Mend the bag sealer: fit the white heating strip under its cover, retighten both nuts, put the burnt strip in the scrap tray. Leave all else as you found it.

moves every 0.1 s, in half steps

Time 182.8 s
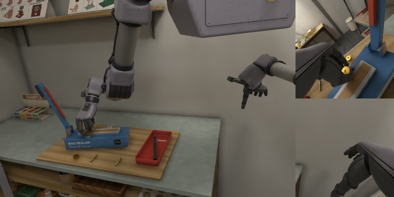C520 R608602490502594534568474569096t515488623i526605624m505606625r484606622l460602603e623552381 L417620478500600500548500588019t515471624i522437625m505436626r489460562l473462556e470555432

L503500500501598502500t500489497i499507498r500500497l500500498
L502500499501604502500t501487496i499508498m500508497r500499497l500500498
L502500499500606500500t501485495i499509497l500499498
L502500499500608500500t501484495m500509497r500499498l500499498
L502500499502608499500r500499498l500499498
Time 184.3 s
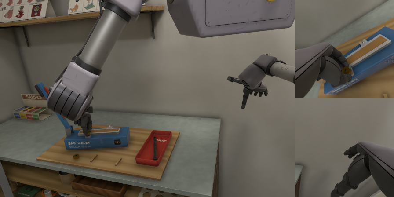C520 R608602490501594534568474569096t515488623i526605624m505606625r484606622l460602603e624552381 L418620478499600500491500400019t516471624i522437625m505437626r488458556l472461551e444545384

L496500498499600498500t499484495r500499499l500499500
L496500498498602497500
L497498500499594496500
L497498500499576496500
L498498501498550497500
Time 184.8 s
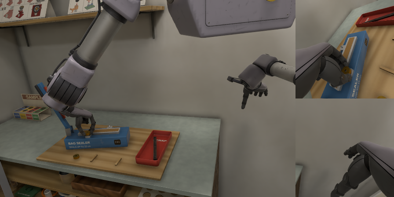C520 R608602490502594534568474569096t515488623i526605624m505606625r484606622l460602603e623552381 L417620478499600501421500439019t515470624i522437625m505437626r488457555l472460551e438543403

L498498501499524498500
hold
hold
hold
L498500501499494498500t500492498i500505499m500504498
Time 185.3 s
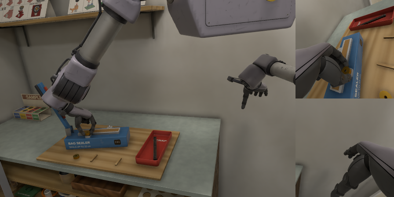C520 R608602490502594534568474569096t515488623i526605624m505606625r484606622l460602603e623552381 L417620478500600500415500447019t515470624i522437625m505436626r488457555l472460551e439543407

L497500502499486498500t500499500i500500501m500501500
L498500501500468500500t500501500i500499500m500499500
L497500500498448501500
L499500498498422501500t500501500i500500499m500499500
L499502498498404501500i500500499m500499500
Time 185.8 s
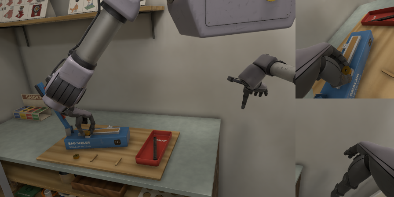C520 R608602491501594534568474569096t515488623i526605624m505606625r484606622l460602603e624552381 L417620478500600499439499421023t515472624i522434626m505434626r488457555l472460551e438543396

L502502499501398502500t500504500i500496500m500495500r500500501
L503500500503400500500t500504500i500495500r500502505l500502504
L501498502503402500500m500496499r500503506l501503505
L501500502503404500500i500499500m500499499r500502507l501502506
L501502502501398502500r500501505l500501504
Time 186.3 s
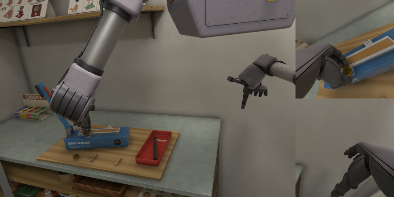C520 R608602490501594534568474569096t515488623i526605624m505606625r484606622l460602603e623552381 L417620478501600500521499402032t515476624i523429625m505429625r489460562l473462556e449549382

L503502500500396503500r500500504l500500503
L501500502500392503500
L500500503500392503500
L498502501498392501500
L498502501498392501500
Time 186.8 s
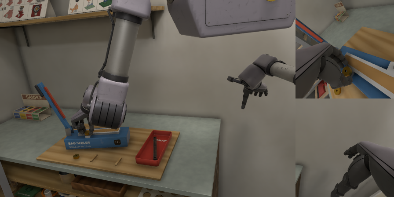C520 R608602490502594534568474569096t515488623i526605624m505606625r484606622l460602603e623552381 L417620478501600500590499456032t515477624i523429625m505430625r489460566l473462559e468560391

L501500502498390501500
L501500502498392501500
L498500501498390501500
L498500501496390501500
L500500500497390500500
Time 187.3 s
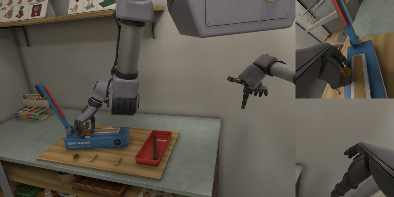C520 R608602490502594534568474569096t515488623i526605624m505606625r484606622l460602603e623552381 L417620479500600502588499548032t515477624i523429625m505430625r489460566l473462559e474561416

L500500500497394500500
L500498497496406498500
L500496500496426498500
L502498499497454500500
L500500497497478500500
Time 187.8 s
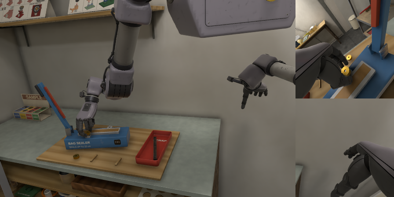C520 R608602491501594534568474569096t515488623i526605624m505606625r484606622l460602603e623552381 L417620479499600501534500594032t515477624i523429625m505430625r489460566l473462559e469553436

L500500497499494498500
hold
Li500501500
Lt500496500i500504500m500503500
L500500500500502500500t500495500i499505500m500505500
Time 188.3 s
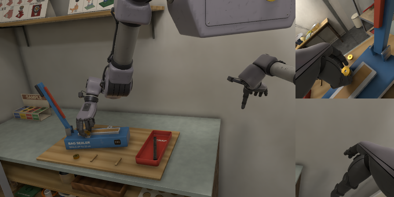C520 R608602491501594534568474569096t515488623i526605624m505606625r484606622l460602603e624552381 L417620478500600500532500595028t515475624i522432626m505431625r489460566l473462559e468553436

Li499506500
L501500502500504500500t500496500i499506500m500505500
L501500502500508500500t500501500i499506500m500505500
L500500500500512500500t500499500i500502500m500501500
L501500502500520500500t501490497i500505498m500504498r500500499l500500499
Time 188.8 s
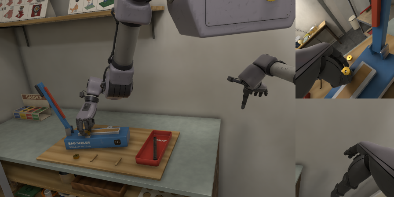C520 R608602490501594534568474569096t515488623i526605624m505606625r484606622l460602603e623552381 L417620478500600500538500592022t515473625i522437626m505436626r489460566l473462559e469554435

L501500502500530500500t502480494i499509496m500507496r500500497l500500497
L501500502500546500500t502477493i499512496m500509496
L500500500500564500500t501483495i499510497m500508497r500500497l500500498
L502500499500582500500t500486496i499508498m500506498r500500497l500500498
L502500499501594502500i499509497l500500498
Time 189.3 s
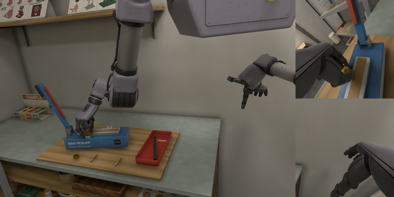C520 R608602491501594534568474569096t515488623i526605624m505606625r484606622l460602603e624552381 L417620479500600500580500560019t516470624i522436626m505436625r489460561l473462555e473559424

L502500499501600502500t501484495i499510497m500507497r500500497l500500498
L502500499502602499500t501482494i499511496m500509496l500499498
L499500498502604499500t501480493i499512496r500499497l500499498
L499500498502602499500m500509496l500499498
L500500497501604502500r500499498
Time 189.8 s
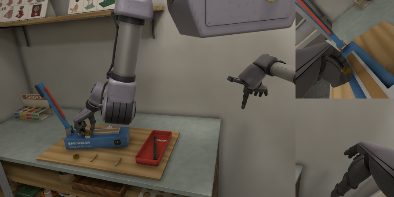C520 R608602491501594534568474569096t515488623i526605624m505606625r484606622l460602603e624552381 L417620479500600499597500474018t516470624i522437625m505436624r488459557l473461552e472562399

L499500498500606500500r500499499l500499499
L499500498502604499500
L498500497502604499500
L498500497502604499500
L498500497500600497500
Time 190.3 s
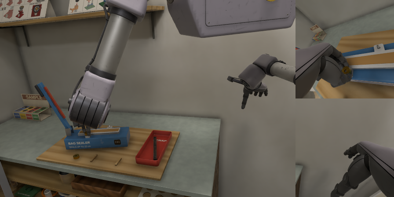C520 R608602491501594534568474569096t515488623i526605624m505606625r484606622l460602603e624552381 L418620478499600499539500408018t516470624i522437625m505436624r488458556l472460551e457553382

L496500498500600497500
L496500498500600497500
L498500497500598497500
L499500498500600497500t497480493m500507497r500499499l500499499
L500498500500594497500
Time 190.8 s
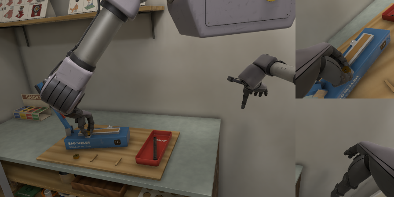C520 R608602490502594534568474569096t515488623i526605624m505606625r484606622l460602603e624552381 L418620478499600500455500411017t519469624i522437625m505436624r488457556l472460551e440543388

L498496501500578497500t495481493m500508497
L497496502499554498500
L500496500499528498500
L500498500499510498500
L498498501t495481494i499514496
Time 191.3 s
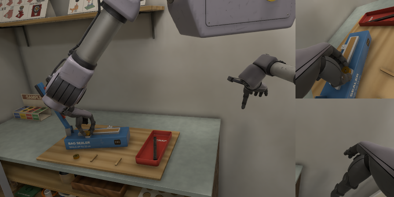C520 R608602490502594534568474569096t515488623i526605624m505606625r484606622l460602603e623552381 L417620478500600500429500429018t517469624i522436625m505436625r488457555l472460550e438543399

hold
L498498501500502500500t497475490i499516494m500512495
L497498502500506500500t498473489m500513495
L497498502500512500500
L495498504500520500500
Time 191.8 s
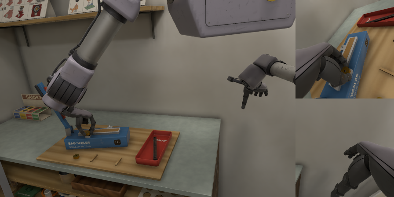C520 R608602490502594534568474569096t515488623i526605624m505606625r484606622l460602603e623552381 L418620477500600500425500433017t516469624i522438625m505436625r488457555l472460550e438543400

L495498504500526500500
L495498504500528500500
L496498505500522500500
hold
hold
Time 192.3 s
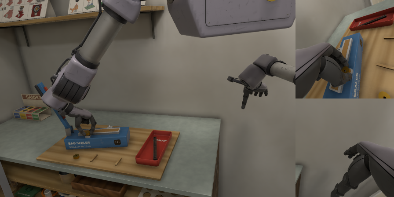C520 R608602490502594534568474569096t515488623i526605624m505606625r484606622l460602603e623552381 L417620477501600500416501446017t518469623i522438625m505436625r488457555l472460550e439543407

L498498504501502502500t495474489m500514494
hold
hold
L496496505t496485495i499508497m500508497
Lt500499500i500501500m500501500
L496494505t500501500i500499500m500499500
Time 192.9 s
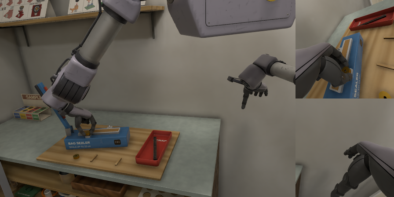C520 R608602490502594534568474569096t515488623i526605624m505606625r484606622l460602603e623552381 L417620477500600500415500447019t519470624i522436625m505435625r488457555l472460550e439543407

L497494502
L497486502t499500500m500499500
L498478501t499500500i500500499m500499500
L502468499498498501500t499503500i500497500m500496500
L507464493498494501500t498506500i501493500m500495500r500502504l500502504
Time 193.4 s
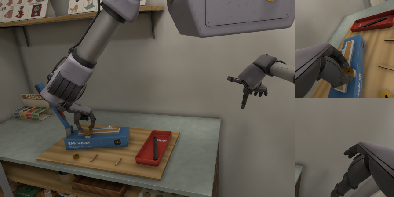C520 R608602491501594534568474569096t515488623i526605624m505606625r484606622l460602603e624552381 L417615478499600500416499446025t518473624i522434625m505432625r488457556l472460551e437542404

L522470482502482503500r500501505l501503505
L535478470504466505500t498503500r500500506l501502506
L548484451507444507500r500501506l500501505
L552488443511430509500t499501500
L545492446513430508500r500501503l500500502
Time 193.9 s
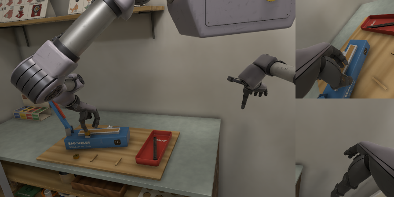C520 R608602490501594534568474569096t515488623i526605624m505606625r484606622l460602603e624552381 L427610467492600503445498417033t515477624i523429625m505429625r489460564l473463559e432531378

L534496455516434506500
L522498462516436506500r500500501
L511502460516436506500
L499506461519436506500
L491508460519434506500
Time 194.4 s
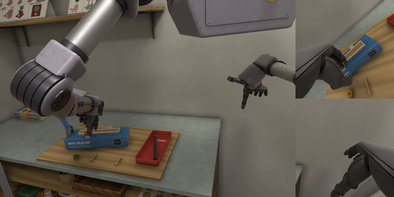C520 R608602491501594534568474569096t515488623i526605624m505606625r484606622l460602603e624552381 L430609458484598511498511401034t515478624i523429625m505429625r489460566l473463559e444531357

L482512461519434506500
L472516468520438503500
L465520471520438503500
L450528472524434502500
L436536472528430502500
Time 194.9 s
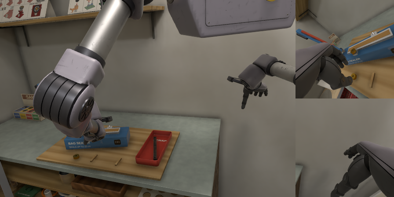C520 R608602490502594534568474569096t515488623i526605624m505606625r484606622l460602603e623552381 L420614450474595516551528419034t515478624i523429625m505429625r489460566l473463559e456536351

L432542477526438501500
L446542487520456500500
L464540494512472499500
L482530496504486499500
L494518499
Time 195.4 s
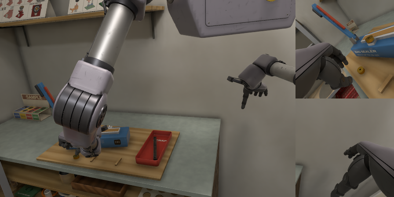C520 R608602491502594534568474569096t515488623i526605624m505606625r484606622l460602603e623552381 L410623448469593520572536440034t515478624i523429625m505429625r489460566l473463559e461544357

hold
hold
hold
hold
L496506505499500498500
L491512511497500492500
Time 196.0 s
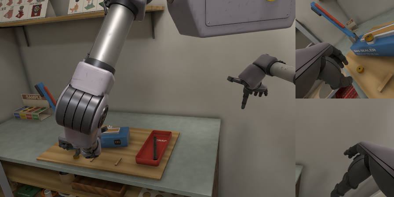C520 R608602490501594534568474569096t515488623i526605624m505606625r484606622l460602603e623552381 L410625448470593519572535440034t515478624i523429625m505429625r489460566l473463559e461545358

L486516525489500481500
L484520536481500470500
L486524545477500465500
L490528544476500463500
L497532530483500473500
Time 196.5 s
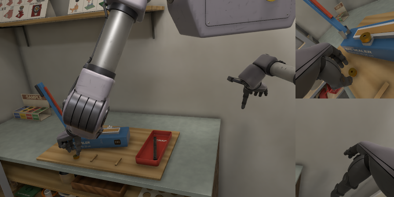C520 R608602491502594534568474569096t515488623i526605624m505606625r484606622l460602603e623552381 L407631457496600503577505437034t515478624i523429625m505429625r489460566l473463559e459550370

L499532516489500485500
L501532502
L500524500
L500514500
L500506500500500500500
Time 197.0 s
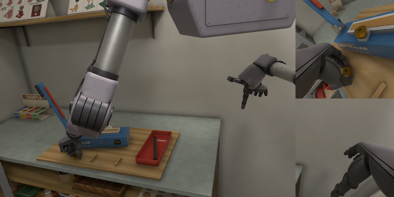C520 R608602490502594534568474569096t515488623i526605624m505606625r484606622l460602603e623552381 L407637458500600500578500437034t515478624i523429625m505429625r489460566l473463559e460553377

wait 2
L499500498m500501500
L499502498t500496500i500504500m500505500
hold
Lt500496500i500504500m500505500
Lt500497500i500504500m500505500
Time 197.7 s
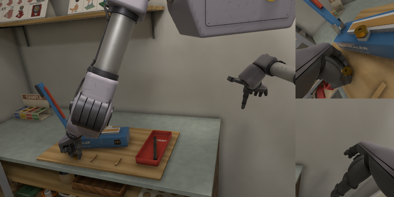C520 R608602491501594534568474569096t515488623i526605624m505606625r484606622l460602603e623552381 L407637458500600500578500437026t515474624i522433625m505434625r489460566l473463559e460553377

Lt500497500i500504500m500505500
Lt500497500i500504500m500502500
Lt500501500i500504500m500499499
L499498498t500495499i500502500m500504499
L499494498t501483495i499507497m500510496r500500498l500500498
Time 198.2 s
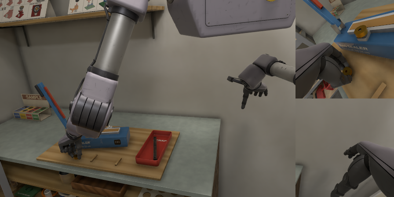C520 R608602491501594534568474569096t515488623i526605624m505606625r484606622l460602603e623552381 L407637458500600500578500437022t515474624i522437626m505437625r489460566l473463559e460553377

L500490500t502477493i499509497m500511496r500500497
L501488502l500500497
L498484501i499510497m500511496r500500497
L498482501t502479493r500500497l500500498
L498480501t502478493m500512495l500500498
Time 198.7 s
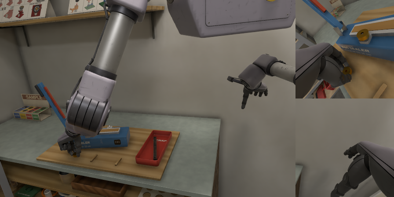C520 R608602490501594534568474569096t515488623i526605624m505606625r484606622l460602603e624552381 L407633458500600500578500437019t515471624i522437625m505438625r489459561l473462556e459552375

L502482499t502477492i499511496r500499497l500500498
L502488499l500499498
Lt503476492m500513494r500499497l500499498
Lt503476491i499511496l500499498
Lt503475491i499512496r500499498
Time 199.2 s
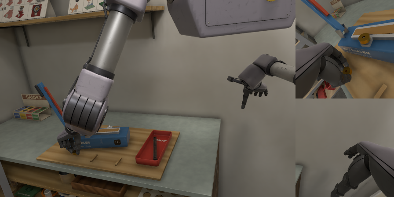C520 R608602491502594534568474569096t515488623i526605624m505606625r484606622l460602603e624552381 L407631458500600500578500437018t515471624i522437625m505438625r488458557l473461552e458551373

L500498500t503474491m500514494l500499499
L500490500t503474490r500499499
L501478502500498500500t504473490i499513496m500514493l500499499
L506458508500492500500m500515493
L514442517500480500500t504472489i499514495
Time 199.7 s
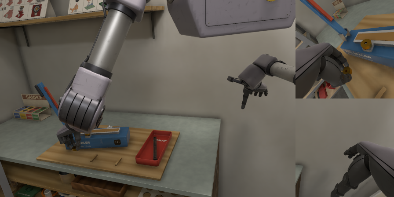C520 R608602490501594534568474569096t515488623i526605624m505606625r484606622l460602603e623552381 L408625459500600500580500440018t516471624i522437625m505438625r488457556l472460551e456549372

L529432533500460500500
L545430549500440500500t503471489
L558438564500424500500
L567450573499412498500
L572464579499404498500
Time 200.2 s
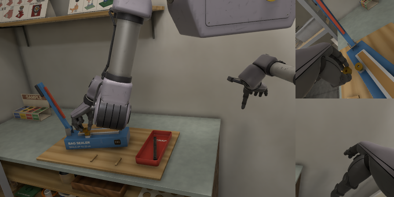C520 R608602490502594534568474569096t515488623i526605624m505606625r484606622l460602603e623552381 L421610472500600501600500496018t516471624i522437625m505438625r488457556l472460551e470560389

L575474584497402500500
L574486579498404501500
L568494574498412501500
L557504562498426501500
L545508549497442500500
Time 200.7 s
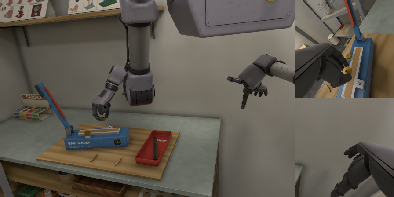C520 R608602491502594534568474569096t515488623i526605624m505606625r484606622l460602603e623552381 L437608490499600500575501566018t516471624i522437625m505438625r488457556l472460551e487560429

L529512531499462498500
L516512518500480500500
L507510507500490500500
hold
hold
L499500498
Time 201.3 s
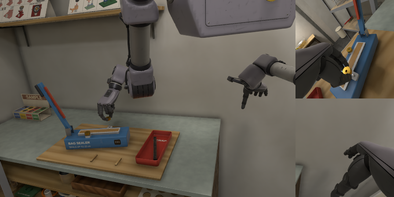C520 R608602490501594534568474569096t515488623i526605624m505606625r484606622l460602603e623552381 L440610493499600500565501576018t516471624i522437625m505438625r488457556l472460551e488557438

L499502498
L500508500
L498518501
L498526501500502497500
L497530500
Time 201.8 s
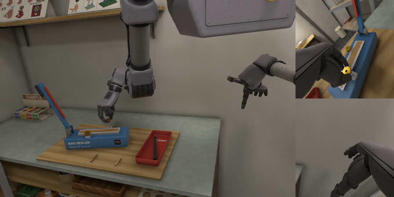C520 R608602491502594534568474569096t515488623i526605624m505606625r484606622l460602603e623552381 L440613493500600500565500576018t516471624i522437625m505438625r488457556l472460551e488557438

L499526498
L500520500
L501514502
L500516500
L502516499
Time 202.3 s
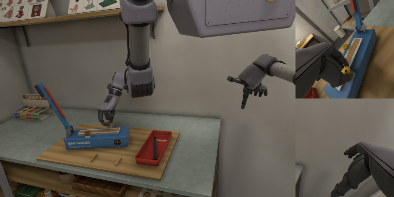C520 R608602491501594534568474569096t515488623i526605624m505606625r484606622l460602603e623552381 L440617493500600500565500576018t515471624i522437625m505438625r488457556l472460551e488556439

hold
hold
hold
L498500501501512502500t502472489i499512496
L500500503501526502500t502475491i499510497m500512494
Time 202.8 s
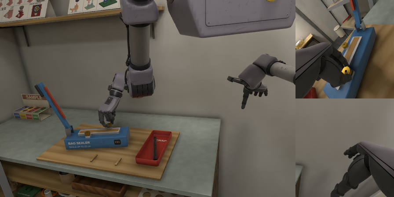C520 R608602491501594534568474569096t515488623i526605624m505606625r484606622l460602603e623552381 L440619493501600500567500574018t515471624i522438625m505439625r488457556l472460551e488557438

L500500503500546500500t502478493i499509498m500511495
L500500503500566500500t502479493i499508497
L501502502500590500500t502481494i499508498m500511496
L501502502503604500500t502481494i500507498m500510496
L500500500503612500500t502482495
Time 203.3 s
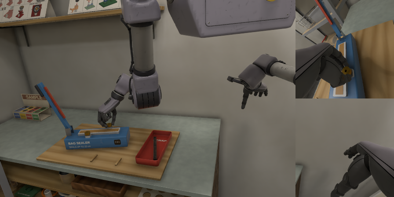C520 R608602490501594534568474569096t515488623i526605624m505606625r484606622l460602603e624552381 L440619494500600499598500521019t514471624i522437625m505438625r488457556l472460551e493562422

L502500499502616499500t502483495
L502500499500614500500i500507498m500509496
L502502499500616500500
L500500497503618500500i500506498
L500500497502618499500
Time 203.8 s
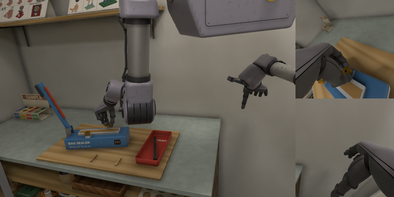C520 R608602491501594534568474569096t515488623i526605624m505606625r484606622l460602603e624552381 L440619494500600499569500428019t515472624i522437625m505439625r488457556l472460551e485564400

L500500497502614499500t501483495
L499500498502616499500
L499500498500616497500
L498500497499616498500
L498500497499616498500
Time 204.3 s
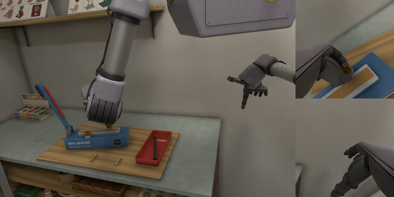C520 R608602491501594534568474569096t515488623i526605624m505606625r484606622l460602603e624552381 L440619493499600500476499403019t516471624i522436625m505438625r488457556l472460551e461557396

L498500497500616497500
L498500497500616497500
L496500498499618498500
L496500498499616498500t500485496i499509498
L496500498497618500500
